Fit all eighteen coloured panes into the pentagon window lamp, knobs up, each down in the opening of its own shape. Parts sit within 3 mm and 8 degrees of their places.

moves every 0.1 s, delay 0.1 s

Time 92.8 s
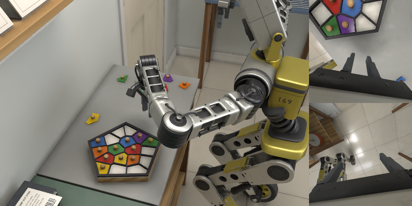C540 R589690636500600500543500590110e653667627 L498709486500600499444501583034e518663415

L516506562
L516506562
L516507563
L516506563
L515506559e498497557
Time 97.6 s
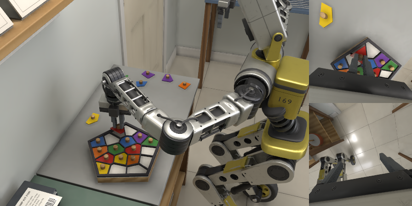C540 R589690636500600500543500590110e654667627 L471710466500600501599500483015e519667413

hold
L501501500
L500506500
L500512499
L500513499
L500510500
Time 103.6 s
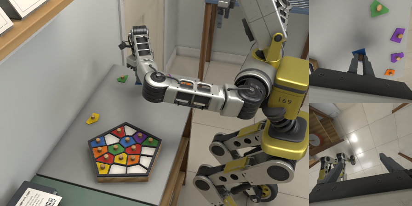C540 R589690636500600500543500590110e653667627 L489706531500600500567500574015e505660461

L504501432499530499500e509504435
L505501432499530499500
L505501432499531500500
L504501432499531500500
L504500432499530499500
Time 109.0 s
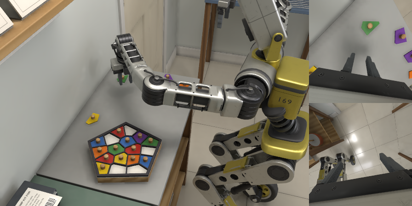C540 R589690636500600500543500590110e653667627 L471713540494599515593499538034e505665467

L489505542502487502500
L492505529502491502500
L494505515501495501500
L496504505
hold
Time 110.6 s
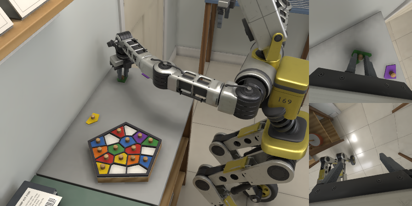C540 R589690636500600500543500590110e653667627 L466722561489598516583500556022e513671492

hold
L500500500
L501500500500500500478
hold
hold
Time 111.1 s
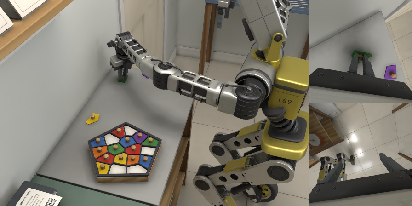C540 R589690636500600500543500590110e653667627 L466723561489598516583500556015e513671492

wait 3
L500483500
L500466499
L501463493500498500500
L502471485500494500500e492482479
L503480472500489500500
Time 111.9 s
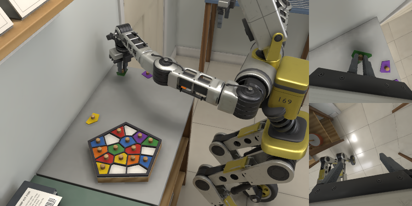C540 R589690636500600500543500590110e653667627 L466713560489598517582500557015e512666491

L506488459500485500500
L507495448500481499500
L508498442500479499500
L509500440500478499500e495497440
L509501440500478499500e501496442
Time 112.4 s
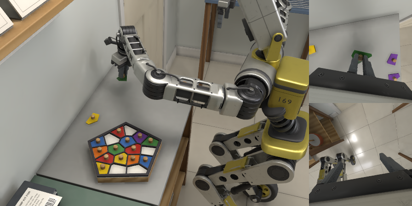C540 R589690636500600500543500590110e653667627 L469705536484598513561500579015e505661463

L509501440500478499500
L509501439499477499500
L508500439499477499500
L508500440500478499500
L508500440500478500500
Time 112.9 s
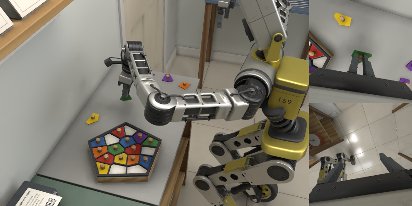C540 R589690636500600500543500590110e653667627 L475705503481598505523500597015e509661433

L508500440499478500500
L507500446499479499500
L506502454500482499500e521504469
L505508466500487500500e517502478
L503513478499492500500e511505486
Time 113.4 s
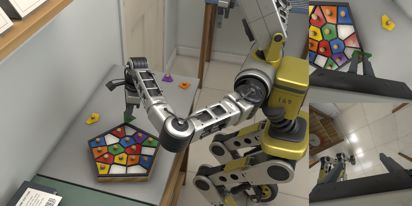C540 R589690636500600500543500590110e653667627 L479705476480598498487500599015e520665411

L501511490
L500505497
L500502500
hold
hold
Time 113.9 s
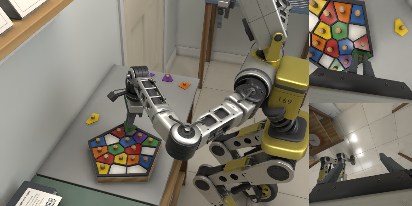C540 R589690636500600500543500590110e653667627 L480710468481598495478500597015e523666407

hold
L500506500501500500500
L500511500502500500500
L500512500
L500510500
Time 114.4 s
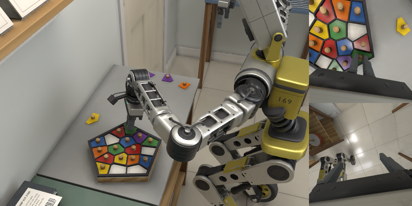C540 R589690636500600500543500590110e653667627 L480713468481598497478499597015e524667406

L500506500
L500505500
hold
hold
L500501500500500500510
hold
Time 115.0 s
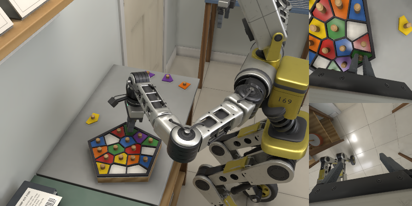C540 R589690636500600500543500590110e653667627 L480715468481598497478499597015e524668406

hold
hold
L500494500
L500485500
L502481503500502500509
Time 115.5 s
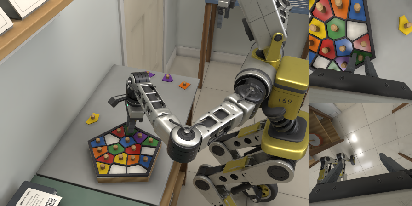C540 R589690636500600500543500590110e653667627 L480714468481598497478499597025e524668406

L506484509499507499500
L513490519499514498500
L521496530499522498500
L529501540499530497500e487494517
L534504547500535497500e484493524
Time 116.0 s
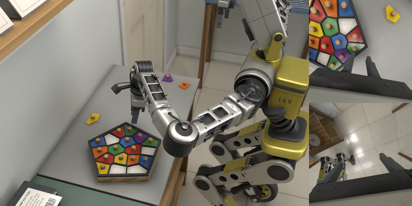C540 R589690636500600500543500590110e653667627 L486708476483598500498500600034e521666410

L537505551500538497500e481495531
L538506552499539496500e479495539
L537506552498539496500e479496544
L537506552498538497500e481496550
L537505551498538498500
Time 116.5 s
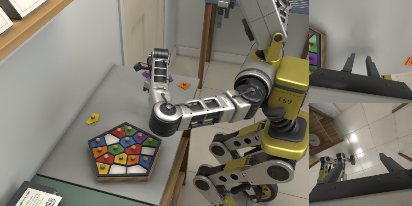C540 R589690636500600500543500590110e653667627 L503710501491599507559500581034e510662428

L537505551497538498500
L537505552497538498500
L537506552497539499500
L535506548497537500500e505499561
L531505543497532500500e510499556
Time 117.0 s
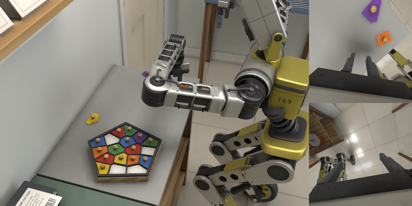C540 R589690636500600500543500590110e653667627 L524713530499600504598500521034e504662462

L524505534498525500500e510501542
L516506523499517500500
L508505513500510500500
L503503505
L500502501
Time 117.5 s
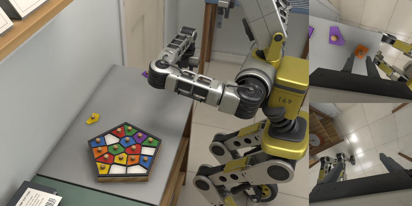C540 R589690636500600500543500590110e653667627 L537716549500600499596499471034e509663483

hold
hold
hold
L500506499
L499512499500500500492
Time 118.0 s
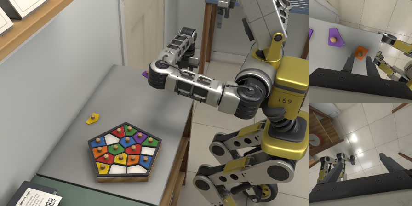C540 R589690636500600500543500590110e653667627 L537717549500600500596499471034e509663483

L499514499
L500512500500500500497
L500508500
L500503500
hold
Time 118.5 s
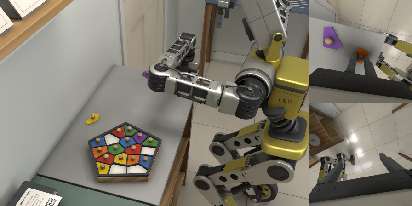C540 R589690636500600500543500590110e653667627 L537723549501600500596499471023e508666483

L500500500500500501478
hold
L500500500500500500500
hold
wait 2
L500483500
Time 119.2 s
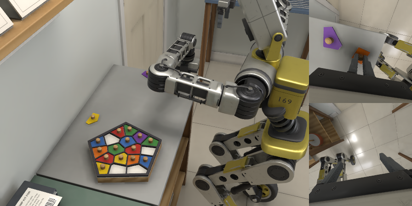C540 R589690636500600500543500590110e653667627 L537723549500600500596500471015e508666483

L500467499500499500500
L496464494500496500500
L491470486500492500500
L484479473500485500500e494486471
L479488462500478500500e492490459
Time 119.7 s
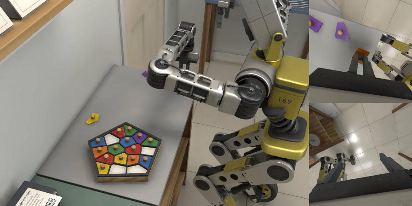C540 R589690636500600500543500590110e653667627 L534708544500600500598500480015e508660479

L474495453500472500500e492496448
L472499446500468499500
L472500443499467499500
L473500442499467500500
L474500442499467500500
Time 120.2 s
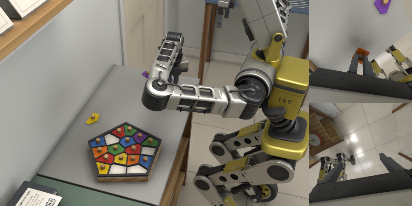C540 R589690636500600500543500590110e653667627 L520706516500600501593499535015e505658449

L475500441499467500500
L477500440499467500500e524506441
L479500440499467500500e529507444
L480500440500467500500e533510449
L481501439499467500500
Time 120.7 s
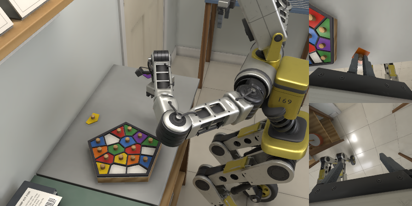C540 R589690636500600500543500590110e653667627 L508706483500600501554499584015e517662416

L482500439499467500500
L484500440499468500500
L487500444499471500500
L489501452499475500500
L492507466499482501500
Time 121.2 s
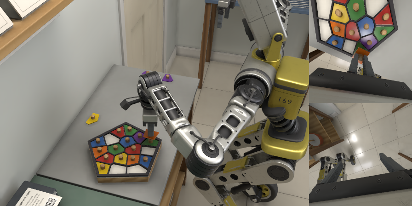C540 R589690636500600500543500590110e653667627 L501706454500600500502500600015e537670395

L495513478500489501500
L498511490500495500500
L499505497
hold
hold
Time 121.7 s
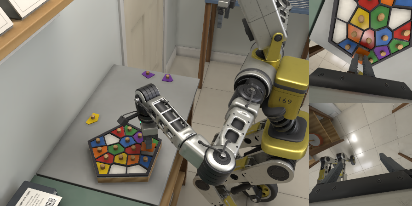C540 R589690636500600500543500590110e653667627 L498710443500600500483500599015e545672391

L500500501
hold
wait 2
L500506500
L501512500
L501513500
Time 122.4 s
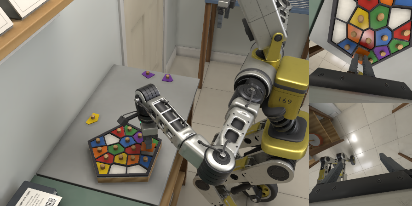C540 R589690636500600500543500590110e653667627 L498711443500600500483500599015e545672391

L500510500
L500506500
hold
hold
L500500500500500500510
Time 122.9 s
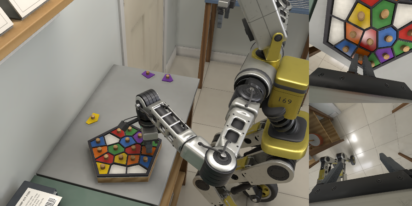C540 R589690636500600500543500590110e653667627 L499715443500600500483500599015e546672390

hold
hold
hold
L499495500
L499486500
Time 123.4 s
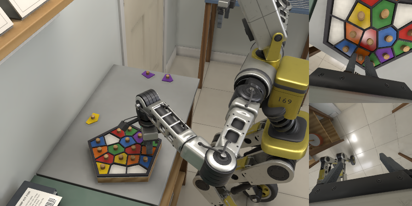C540 R589690636500600500543500590110e653667627 L499715443500600500483500599025e546672390

L501481504500501500509
L502483511500502500500
L504489522500503500500
L506496535500504500500
L508499546500505500500
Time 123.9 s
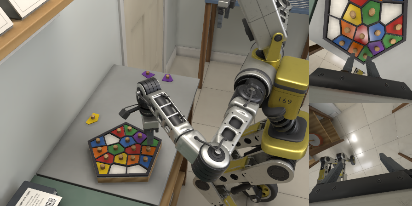C540 R589690636500600500543500590110e653667627 L500708450500600500487500599034e541671392

L510500554500507500500e465488528
L511502558500508500500e463485534
L511503559500508500500
L511504560500507499500
L511505560501507500500
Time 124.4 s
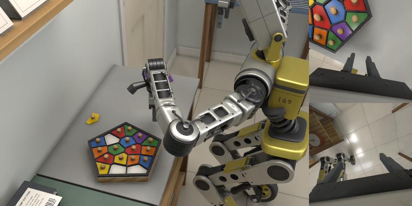C540 R589690636500600500543500590110e653667627 L505708481500600499500501600034e522665409

L510505560501508500500
L510505560501508500500e477492556
L511505560501507500500e482493557
L511505559501507500500e487496557
L510505559501508500500e492499558
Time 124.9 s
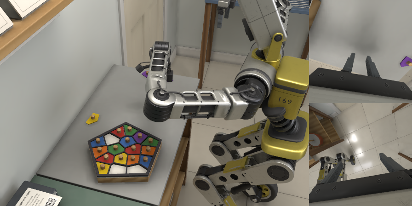C540 R589690636500600500543500590110e653667627 L511711514500600500514500599034e507661439

L509505560500508500500e498498561
L510505560501508500500
L510504560501507500500
L509504556501507501500
L508505550501507501500
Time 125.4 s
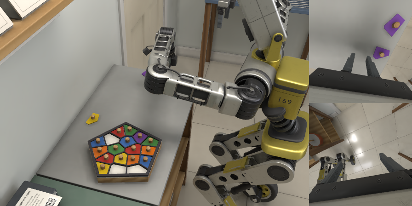C540 R589690636500600500543500590110e653667627 L516714547501600499528500596034e506660472

L506505539501505500500
L503505527501503500500
L500504515
L499503506
L499502501
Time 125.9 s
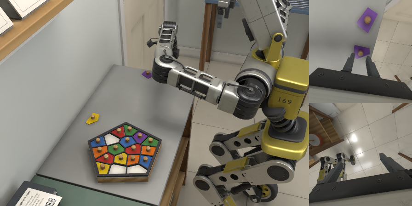C540 R589690636500600500543500590110e653667627 L519716562500600500535500594034e512663491

hold
hold
hold
L500506499
L499513499500501500492
L499514499e499503499
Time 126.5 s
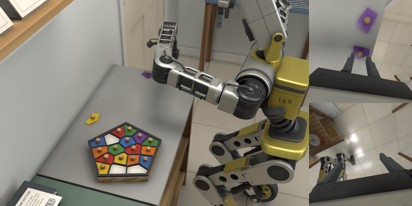C540 R589690636500600500543500590110e653667627 L518718563500600500534500594034e512664491

L500511500500500500497
L500507500
L500504500
hold
L500500500500500500478
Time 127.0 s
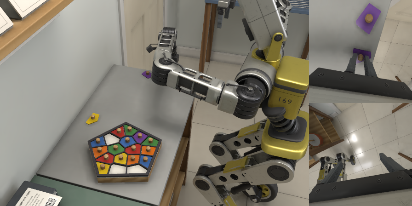C540 R589690636500600500543500590110e653667627 L518723562500600500535500594023e512665490

hold
hold
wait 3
L500483500
L499467499
L496464493500499500500
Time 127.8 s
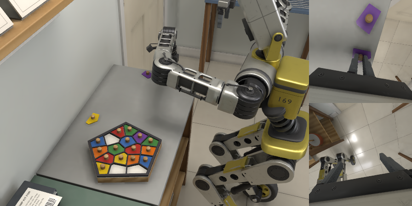C540 R589690636500600500543500590110e653667627 L518720562500600500535500594014e512664490

L492470485500497500500
L486479472500495500500
L479488460499492500500e487493461
L473495450499491500500e487494451
L471499444499490500500
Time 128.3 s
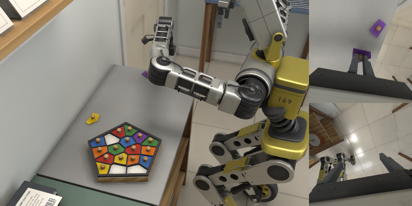C540 R589690636500600500543500590110e653667627 L514707553500600501529500596014e508658478

L470500441500489499500
L469500441500489499500
L469500441499489500500
L469500441499489500500e506503449
L469500441499489500500e510503450
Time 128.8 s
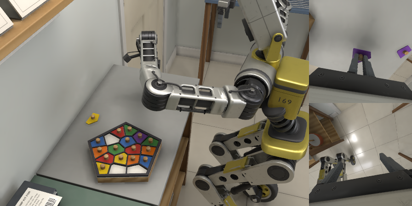C540 R589690636500600500543500590110e653667627 L496706518500600500508500600014e506659447

L469500441500489500500e513503454
L469500442500490500500
L469500442499490500500
L469500441499489500500
L470500442499489500500
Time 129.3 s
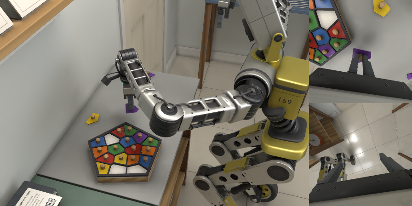C540 R589690636500600500543500590110e653667627 L479706486500600501487500599014e513662423

L472500448500490500500
L476501455500492500500
L483508467499494501500
L490514480499496501500
L495511491e502500497
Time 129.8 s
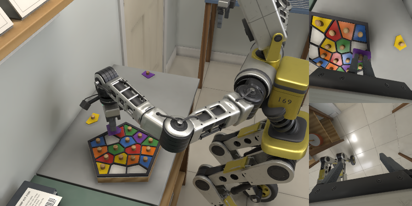C540 R589690636500600500543500590110e653667627 L466706460501600501472500596014e519666412

L498504498
hold
hold
hold
L500507500
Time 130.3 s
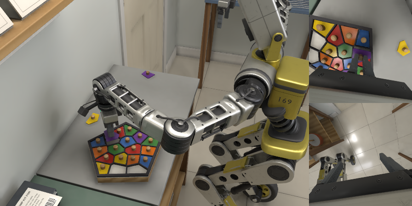C540 R589690636500600500543500590110e653667627 L464710457500600500469500595014e520666412

L500513500
L500513500
L500510500
L500506500
hold
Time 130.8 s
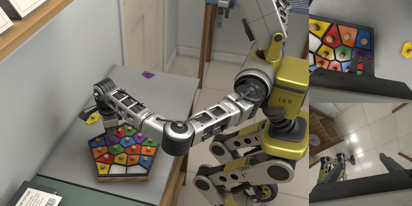C540 R589690636500600500543500590110e653667627 L464715457500600500469500595014e520667411

hold
L500501500500500500510
hold
hold
hold
L500494500
